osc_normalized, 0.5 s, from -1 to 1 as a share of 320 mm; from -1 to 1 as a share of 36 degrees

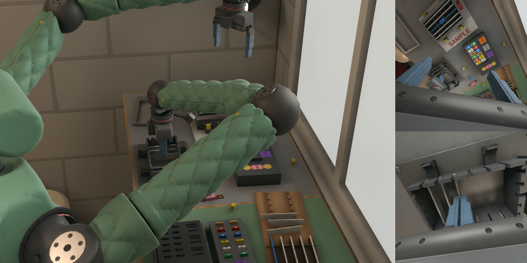R 675 102 42, 0 0 -100, -64 -77 0, 2. L 914 32 342, 0 0 -100, 0 -100 0, 110. Base. Camera -450 -1016 1127, 64 55 -54, 66 -75 1

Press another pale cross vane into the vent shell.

[0.005, 0.000, 0.022, 0.000, 0.000, 0.000, 1.00, 0.005, 0.001, -0.004, 0.000, 0.000, 0.000, -1.00, 0.000, 0.000, 0.000]
